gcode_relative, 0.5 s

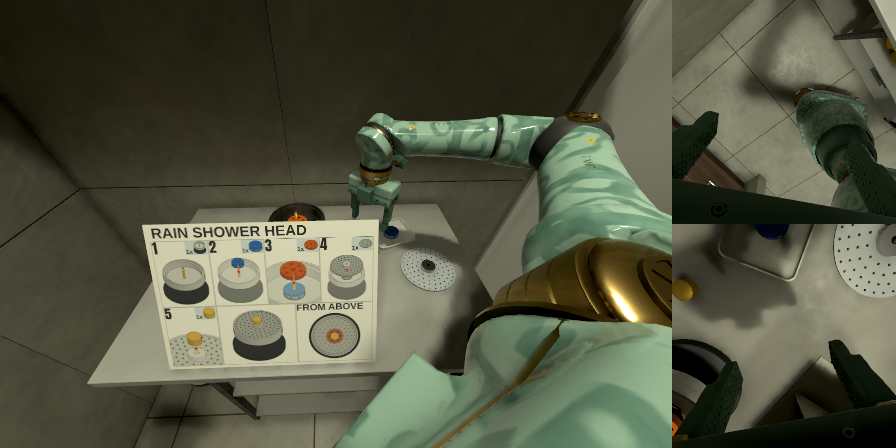R 423 -420 150, -1 0 -100, -98 -20 1, 76. L 344 386 351, 0 0 -100, 0 -100 0, 110. Base. Head -41 42. Camera 135 -55 545, 56 -49 -67, -66 -75 0

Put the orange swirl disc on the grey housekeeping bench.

T1 G91 G1 X94.1 Y65.8 Z18.9
